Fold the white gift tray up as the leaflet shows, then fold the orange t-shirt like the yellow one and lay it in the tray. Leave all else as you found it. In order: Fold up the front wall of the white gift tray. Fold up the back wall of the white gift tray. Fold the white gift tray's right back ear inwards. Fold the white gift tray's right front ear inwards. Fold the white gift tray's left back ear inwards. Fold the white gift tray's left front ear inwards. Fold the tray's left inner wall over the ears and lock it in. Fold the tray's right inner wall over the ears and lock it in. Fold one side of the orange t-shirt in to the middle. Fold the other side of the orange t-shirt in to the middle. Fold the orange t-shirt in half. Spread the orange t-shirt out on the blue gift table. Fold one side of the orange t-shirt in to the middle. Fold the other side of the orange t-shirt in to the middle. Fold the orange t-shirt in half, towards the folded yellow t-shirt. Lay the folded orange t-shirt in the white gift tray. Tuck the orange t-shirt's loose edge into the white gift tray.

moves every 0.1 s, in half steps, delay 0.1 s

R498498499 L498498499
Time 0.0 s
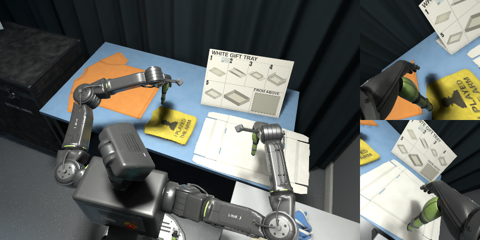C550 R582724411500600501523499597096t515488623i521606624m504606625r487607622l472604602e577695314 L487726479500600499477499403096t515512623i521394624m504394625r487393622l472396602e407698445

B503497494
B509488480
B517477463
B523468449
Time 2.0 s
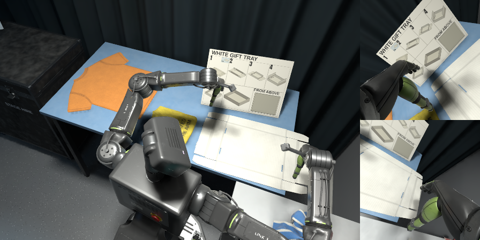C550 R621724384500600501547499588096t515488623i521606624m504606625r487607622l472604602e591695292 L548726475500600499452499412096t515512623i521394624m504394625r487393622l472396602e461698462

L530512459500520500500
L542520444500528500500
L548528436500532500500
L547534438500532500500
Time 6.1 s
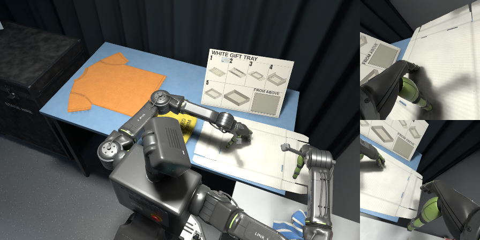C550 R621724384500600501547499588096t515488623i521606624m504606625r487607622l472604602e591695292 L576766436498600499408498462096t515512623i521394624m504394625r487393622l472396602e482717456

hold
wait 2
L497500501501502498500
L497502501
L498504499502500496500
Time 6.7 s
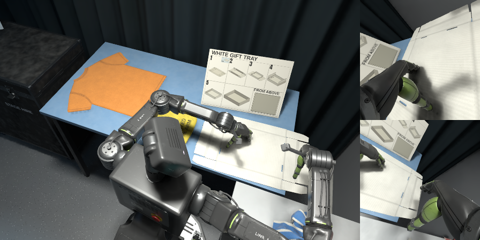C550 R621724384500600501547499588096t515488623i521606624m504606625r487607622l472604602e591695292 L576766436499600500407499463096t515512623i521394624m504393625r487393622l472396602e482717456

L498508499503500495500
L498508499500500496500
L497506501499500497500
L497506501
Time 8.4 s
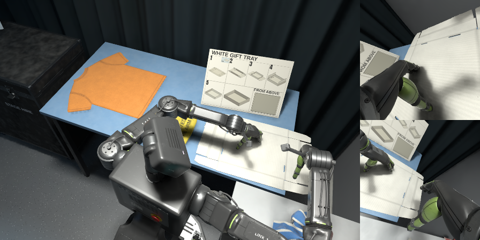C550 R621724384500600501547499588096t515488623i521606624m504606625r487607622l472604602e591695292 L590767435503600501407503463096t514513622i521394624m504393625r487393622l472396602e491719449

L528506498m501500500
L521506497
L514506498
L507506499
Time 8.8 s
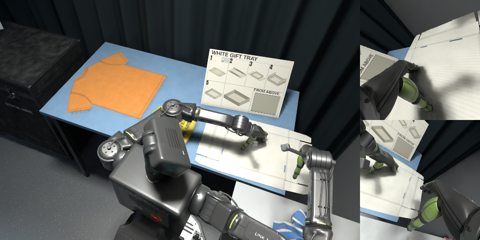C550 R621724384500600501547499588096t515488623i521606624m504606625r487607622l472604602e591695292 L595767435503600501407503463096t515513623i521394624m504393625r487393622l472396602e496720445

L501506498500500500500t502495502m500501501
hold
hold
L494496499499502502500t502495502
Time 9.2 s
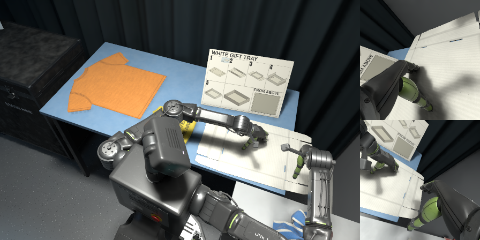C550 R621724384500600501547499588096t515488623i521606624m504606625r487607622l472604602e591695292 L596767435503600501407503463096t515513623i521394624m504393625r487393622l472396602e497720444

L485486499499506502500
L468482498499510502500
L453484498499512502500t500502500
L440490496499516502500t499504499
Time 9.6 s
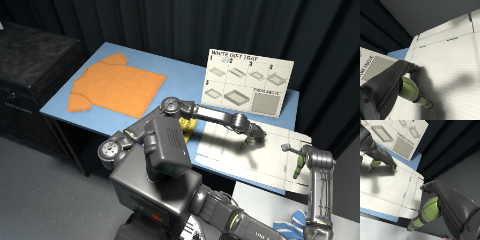C550 R621724384500600501547499588096t515488623i521606624m504606625r487607622l472604602e591695292 L591764434501600501405501468096t517508624i521394624m504394626r487393622l472396602e494718447

L435494496499518502500
L446496497497514501500m500500499
L463498498497508501500
L481500498499504502500t499501500
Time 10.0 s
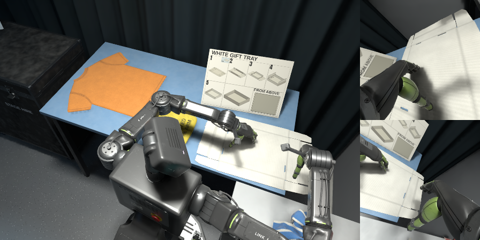C550 R621724384500600501547499588096t515488623i521606624m504606625r487607622l472604602e591695292 L579764434501600500402501478096t516511623i521394624m504394625r487393622l472396602e483717456

hold
hold
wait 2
Lt500503499i500496498m500498500
Lt500511495i500486493m500491496r500495498l500498499
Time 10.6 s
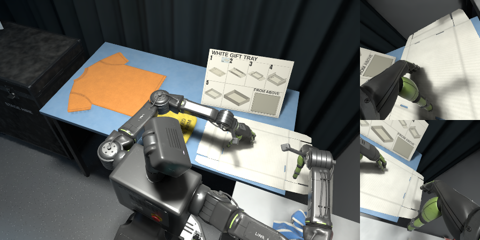C550 R621724384500600501547499588096t515488623i521606624m504606625r487607622l472604602e591695292 L578764433500600500402500480096t515512623i521394624m504394625r487393622l472396602e482717457

Lt500518489i500481488m500487492r500489494l499493495
Lt500519486i500480486m500481486r500481487l498485488
Lt502513489i500487488m500487490l498484485
Lt500507493m500491492r500492493l499488489
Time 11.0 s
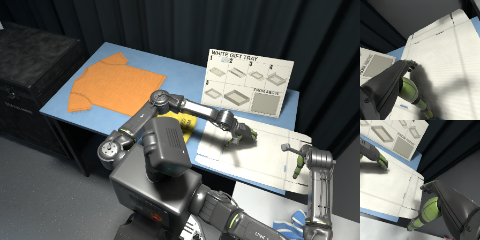C550 R621724384500600501547499588096t515488623i521606624m504606625r487607622l472604602e591695292 L578764433500600500402500479096t515530613i521377614m504380617r487382615l471389598e482717457

Lt499503497m500495496r500493494
Ll499496495
Ll499497496
L501504503r500499499
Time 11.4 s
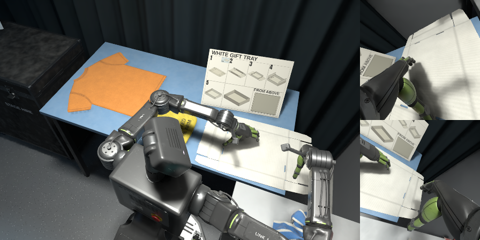C550 R621724384500600501547499588096t515488623i521606624m504606625r487607622l472604602e591695292 L578764433500600500402500479096t515536607i521370607m504370609r487370605l470377586e482717457

L505510503501500498500
L509520504
L511526505501500498500
L507524503
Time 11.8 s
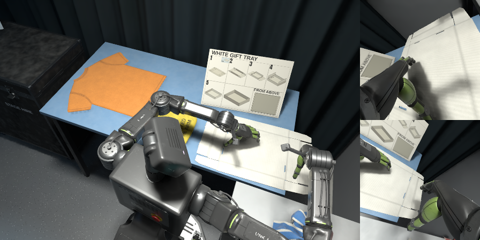C550 R621724384500600501547499588096t515488623i521606624m504606625r487607622l472604602e591695292 L579766434500600500402500479096t515536606i521370607m504370608r487369605l469375583e483719456

L502520501
L498514499
L498508499
L498508499t501500500
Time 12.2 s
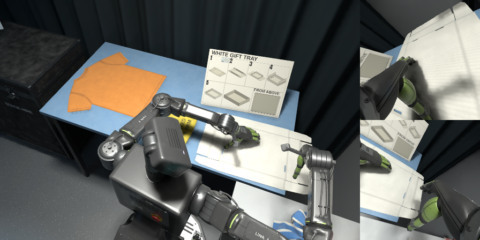C550 R621724384500600501547499588096t515488623i521606624m504606625r487607622l472604602e591695292 L581771434501600500402501480096t514537606i521370607m504369608r487369605l469375583e483722456

hold
hold
L500508500
L504506500t501499501
L510506498m500501501
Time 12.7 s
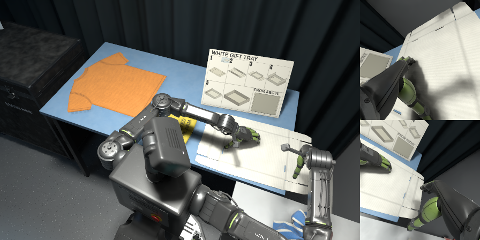C550 R621724384500600501547499588096t515488623i521606624m504606625r487607622l472604602e591695292 L581771434501600501402501480096t515537606i521370607m504369608r487369605l469375583e484722456

L514506498t501499501
L514506498
L514506498t501499501
L512506499
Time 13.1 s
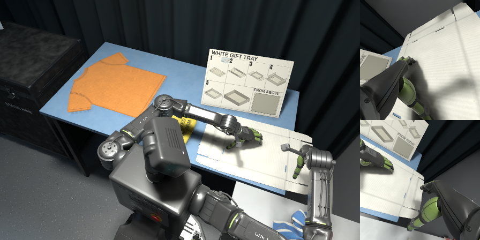C550 R621724384500600501547499588096t515488623i521606624m504606625r487607622l472604602e591695292 L584771434501600501402501480096t515537606i521370607m504369607r487369605l469375583e486722454

L507506499
hold
Lt501498502
hold
Lm501502502
hold
L500506500499500497500
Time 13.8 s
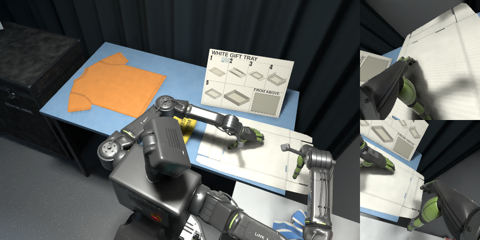C550 R621724384500600501547499588096t515488623i521606624m504606625r487607622l472604602e591695292 L585771434501600501402501479096t515537605i521370607m504369608r487369605l469375583e488722453

L497504501500500496500
L497502501501500494500
L498500499502500492500
L498500499502500492500t501497503m500499499
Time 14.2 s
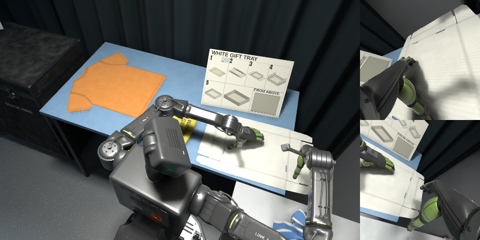C550 R621724384500600501547499588096t515488623i521606624m504606625r487607622l472604602e591695292 L586771434504600501402504479096t515537605i521370607m505371609r487369605l469375583e487722453

L500500500502500492500
L506502501
L511504501
L516504499
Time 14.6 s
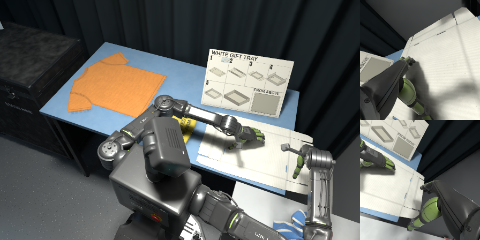C550 R621724384500600501547499588096t515488623i521606624m504606625r487607622l472604602e591695292 L587770434507600501402507480096t515537606i521370607m505370608r487369605l469375583e486722454

L519504498
L516504499
L511504501
L504504500
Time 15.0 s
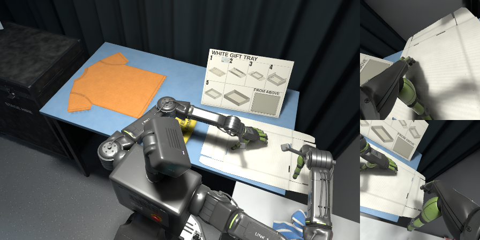C550 R621724384500600501547499588096t515488623i521606624m504606625r487607622l472604602e591695292 L590770433506600501402506480096t515537606i521370607m505370608r487369605l469375583e489722451

hold
Lt501496504
hold
L502504501
L506504501
L511504501
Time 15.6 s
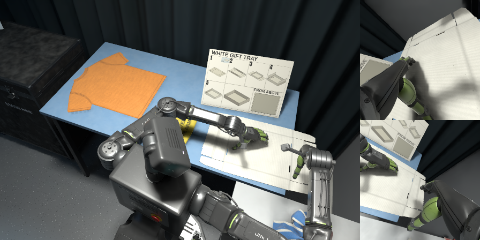C550 R621724384500600501547499588096t515488623i521606624m504606625r487607622l472604602e591695292 L591770433506600501402506480096t515537606i521370607m505370608r487369605l469375583e490722451

L518504500
L526504497t501496503
L528506498
L526506497
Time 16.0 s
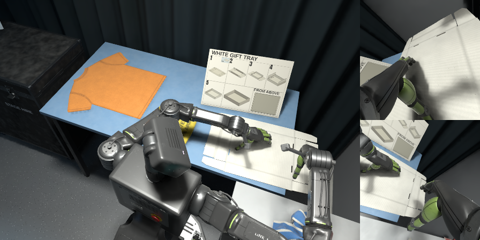C550 R621724384500600501547499588096t515488623i521606624m504606625r487607622l472604602e591695292 L595770433506600501402506480096t515537606i521370607m505370608r487369605l469375583e493723448

L523504498
L521504499
L518504500
L513504500
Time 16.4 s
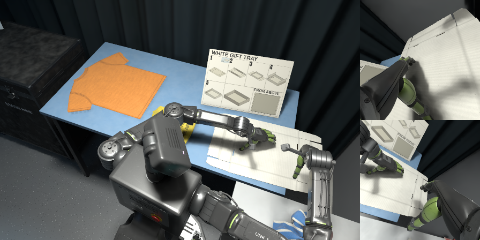C550 R621724384500600501547499588096t515488623i521606624m504606625r487607622l472604602e591695292 L600770432506600501402506480096t515537605i521370607m505370608r487369605l469375583e497723443

L509504500
L506504501501500498500
L504508502500500500500
L502510501499500502500
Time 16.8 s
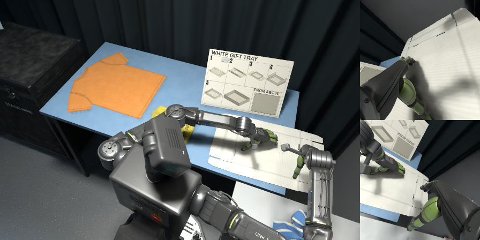C550 R621724384500600501547499588096t515488623i521606624m504606625r487607622l472604602e591695292 L602770432506600501402506480096t515537605i521370607m505370608r487369605l469375583e499723441

L499514502499500506500
L499516502499500506500
L499516502500500504500
L499516502498500504500t500496504
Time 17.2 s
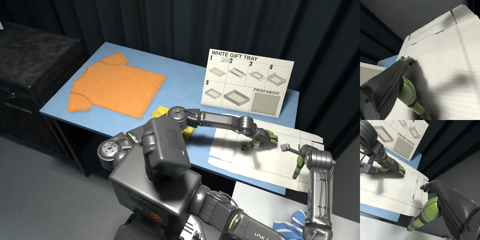C550 R621724384500600501547499588096t515488623i521606624m504606625r487607622l472604602e591695292 L602771432501600500402501480096t515537606i521370607m504369607r487369605l469375583e501724438

L499516502498500504500m499501502
hold
hold
R504506502503498499500t500511501i500489501m500488500r500488500l500491504 Lm500502503
R504512500505498498500
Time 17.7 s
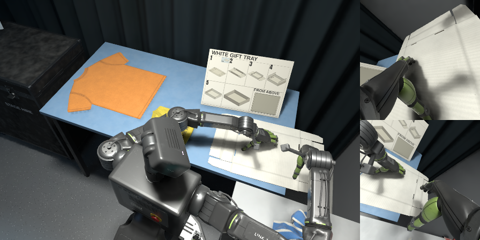C550 R621724384500600501547499588096t515488623i521606624m504606625r487607622l472604602e591695292 L602771432501600500402501480096t515537606i521370607m504368606r487369605l469375583e502724438

R508522497509496495500t500513501i500487500m500488500r500489500l500493503
R511532494511494494500t500505501i500499500m500499500r500495500l500496502 Li501500499m500503503
R512536493514494493500t500517501i500492501m500496500r500495500l501496502 Lt501495503m500503503
R512538493514494493500t500504500i500497500m500499500 Lm500503504
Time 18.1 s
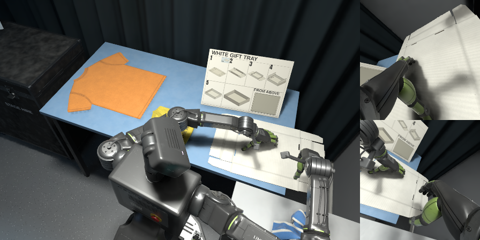C550 R622729383503600508545492589076t515502625i521592625m504593625r488593622l472595607e589699287 L602771432501600500402501480096t515537606i521370607m504368607r487369605l469375583e502724438

R512538493516492494500t501516499i500489500m500494500 Lm500504504
R514540493516492494500t500494499i500501499m500497500 Li499500501
R515540492514494493500m500498500 Lm500504504
R514540493514494493500 Lt500496504
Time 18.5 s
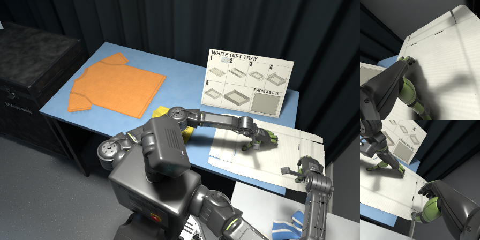C550 R626737381507598520539479590058t516514625i521585626m504589625r488590622l473592608e584702281 L602771432502600501402502480096t515537605i522370606m504368607r487369605l469375583e502724438

R514540493517494492500i500502500
R515538492517494492500 Lt500496503m500505504
R513536491514492493500
R512536493511492494500
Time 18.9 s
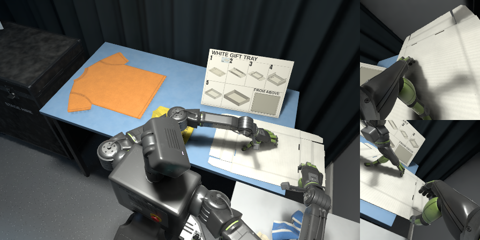C550 R629746379511594533533466588070t515505624i521589625m504589625r488590622l473592608e581707277 L602771432502600501402502480096t515537605i521370607m504369608r487369605l469375583e502724438

R510528498509496495500
R506516501506498496500
R502506501503498499500
Lm500505504
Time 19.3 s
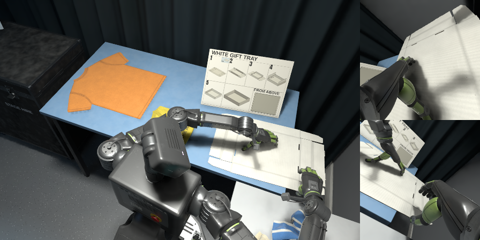C550 R631752378513591540528458586070t515504624i521590625m504589625r488590622l473592608e580714275 L602771432502600501402502480096t515537605i521370607m504369608r487369605l469375583e501724438

hold
R500500504
hold
R501504507 Lm500506504
R500508509
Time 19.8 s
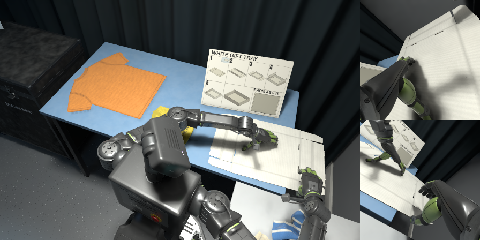C550 R631752378513591540528458586070t515504624i521590625m504589625r488590622l473592608e580714275 L602771432502600501402502480096t515537605i521370607m504369608r487369605l469375583e501724438

R500508509 Lt501496504
R499508511 Lt501496503
R499510511
R500510509 Lt501496503
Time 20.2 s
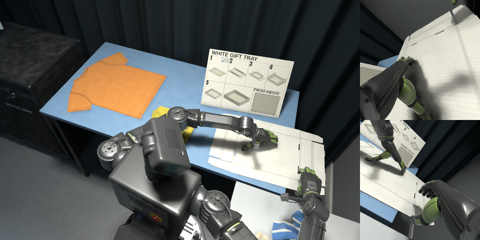C550 R631754379513591540528458586070t515504624i521590625m504589625r488590622l473592608e581714276 L602771432502600501402502480096t515537605i521370607m504369608r487369605l469375583e501724438

R500508509
R500508509
R500510509
R500510509
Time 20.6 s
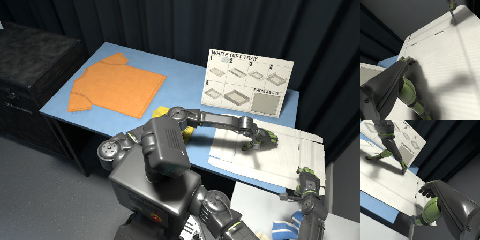C550 R631756381513591540528458586070t515504624i521590625m504589625r488590622l473592608e582714276 L602771432502600501402502480096t515537605i521370607m504369608r487369605l469375583e501724438

R500508509
R500508509 Lm501506504
R500510509
R500510509
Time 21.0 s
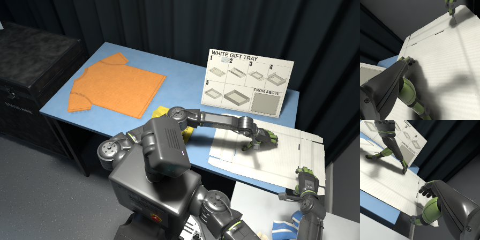C550 R631758382513591540528458586070t515504624i521590625m504589625r488590622l473592608e583714277 L602771432502600501402502480096t515537605i521370607m504369608r487369605l469375583e501724438

R500510509 Lm500507504
R501510507
R501510507
R501510507 Lt500496503
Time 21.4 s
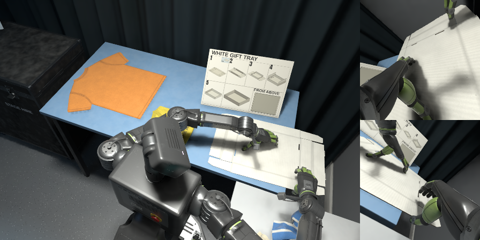C550 R631761383513591540528458586070t515504624i521590625m504589625r488590622l473592608e584714278 L602771432502600501402502480096t515537605i521370607m504369608r487369605l469375583e501724438

R501510507
R501510507
R502510505 Lm500507505
R500510504
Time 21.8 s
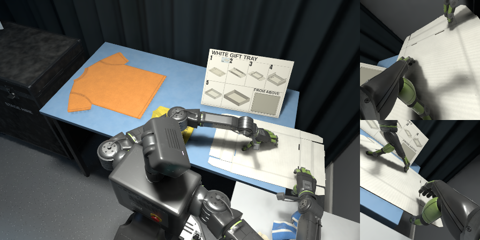C550 R631763384513591540528458586070t515504624i521590625m504589625r488590622l473592608e585714279 L602771432502600501402502480096t515537605i521370607m504369608r487369605l469375583e502724438

R501510507
R501510507 Lt500497503
R503510508
R502510510
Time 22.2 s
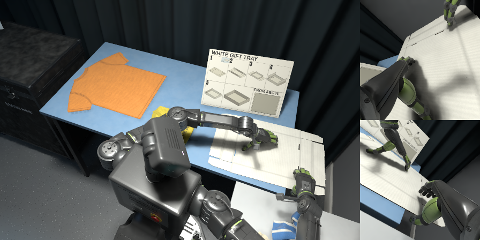C550 R632765384513591540528458586070t515504624i521590625m504589625r488590622l473592608e586715280 L602771432502600501402502480096t515537605i521370607m504369608r487369605l469375583e501724438

R501508512
R501506512
R503506512
R503506512 Lm501508505
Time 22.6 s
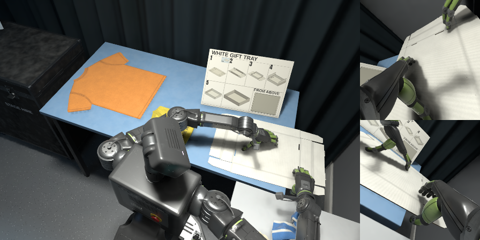C550 R632767386513591540528458586070t515504624i521590625m504589625r488590622l473592608e588715281 L602771432502600501402502480096t515537605i521370607m504369608r487369605l469375583e501724438

R503504512
R503502512
R503498512
R503494512
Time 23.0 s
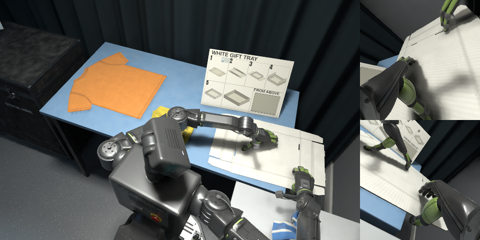C550 R633768388513591540528458586072t515502624i521590625m504589625r488590622l473592608e589715283 L602771432502600501402502480096t515537605i521370607m504369608r487369605l469375583e502724438

R503492512t500503500
R503490512t500505500
R501486512
R500484509t501507501
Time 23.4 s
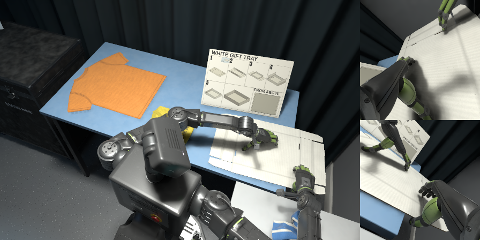C550 R633766389513591540528458586074t514500624i521590625m504589625r488590622l473592608e590714284 L602771432502600501402502480096t515537605i521370607m503369608r487369605l469375583e502724438

R498484508t502508501 Lt500497503m502509506
R500484509
R500482509t502510501 Lm502510506
R498480508t503511501
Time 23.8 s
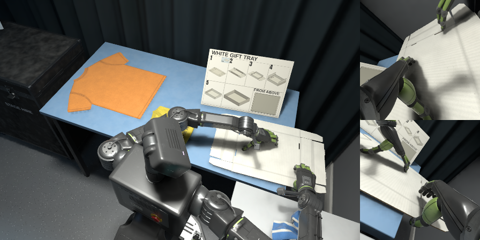C550 R634764390513591540528458586074t514500624i521590625m504589625r488590622l473592608e590713284 L602771432502600501402502479096t515537606i521370607m503368608r487369605l469375583e502724438

R499482506t503512501 Lt500497503
R498480508 Lm504511506
R500480509t503513501
R499480511t503514501
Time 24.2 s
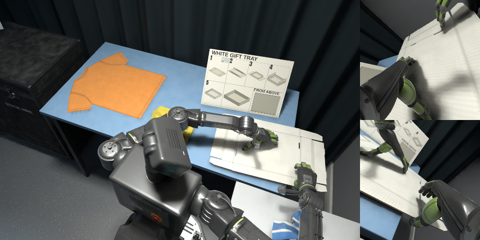C550 R634762390513591540528458586074t514500624i521590625m504589625r488590622l473592608e590713284 L603771432501600501402502479096t516537606i521370607m502368608r487369605l469375583e502724438

R501480512t503514501 Lm504512506
R501482512t503515501 Lm505512505
R499484511 Lt499497502m505513505
R499486511t503515500
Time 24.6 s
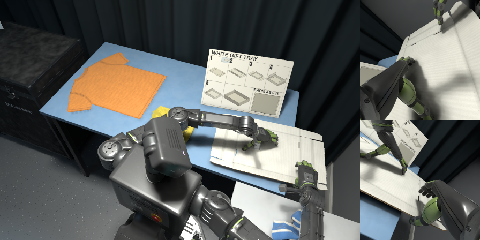C550 R634760391513591540528458586071t515503625i521590625m504589625r488590622l473592608e590713284 L603771433501600501402502479096t515537606i521370607m503369608r487369605l469375583e502723438

hold
hold
Rt503512500 Lm504511506
hold
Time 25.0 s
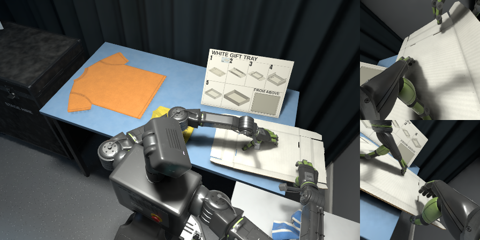C550 R634759391513591540528458586069t515505624i521590625m504589625r488590622l473592608e591713285 L603771432502600501402502479096t515537606i521370607m504370607r487369605l469375583e502724438

Lt500500501m500491496
Lt499500500m501494499
Lt500500499m502502504
Rt503508500 Lt502499500m502504506
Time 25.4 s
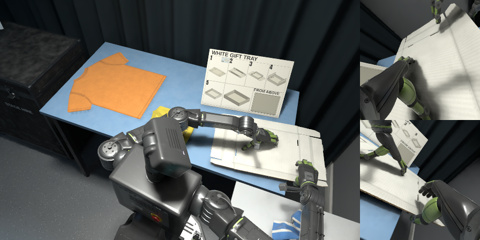C550 R634759392513591540528458586067t515508625i521590625m504589625r488590622l473592608e591713285 L602771432500600500402500479096t514537605i520369606m504363605r487369605l469375583e502724438

Rt503507500 Lm502504506
Lt501499501m502504506
Rt503506500 Lm503504506
hold
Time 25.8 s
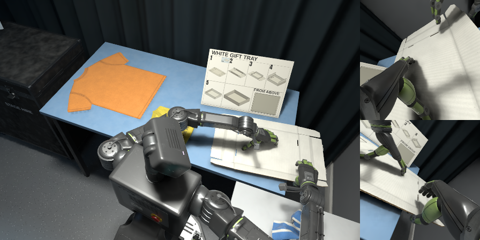C550 R634759392513591540528458586067t515507625i521590625m504589625r488590622l473592608e591713285 L602771432502600501402502479096t514537605i520370607m504363608r487369605l469375583e501724438

Rt503505500
Rt502504500
hold
Rt502504500
Rt502504500
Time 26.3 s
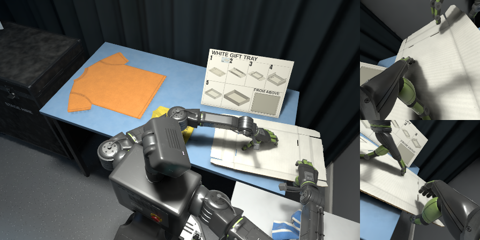C550 R634759392513591540528458586068t515506625i521590625m504589625r488590622l473592608e591713285 L602771432502600501402502479096t514537605i521370607m504363609r487369605l469375583e501724438

Rt502504500
Rt502504500
L496518498
Rt501506500 L496520498
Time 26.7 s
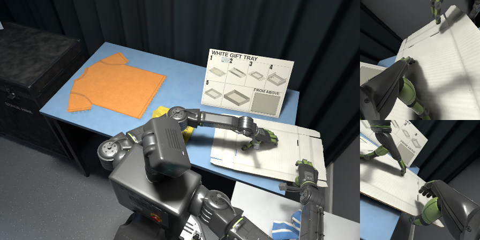C550 R634759392513591540528458586070t516504624i521590625m504589625r488590622l473592608e591713285 L602771432502600501402502479096t514537605i521370607m504362609r487369605l469375583e501724438

Rt499501500 L496522498498500508500
Rt498497500 L496526500
Rt498496500 Lm499495497
Rt499497500 L496526500496502509500m498494497e510520487
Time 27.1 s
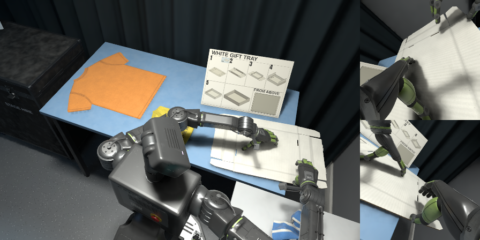C550 R634758392513591540528458586067t516508624i521590625m504589625r488590622l473592608e591713285 L602771432502600501402502479096t514537605i521370607m505362609r487369605l469375583e502724438

Re500500500 L496526500
Lm498498500
Lm499500502
Lm500501503
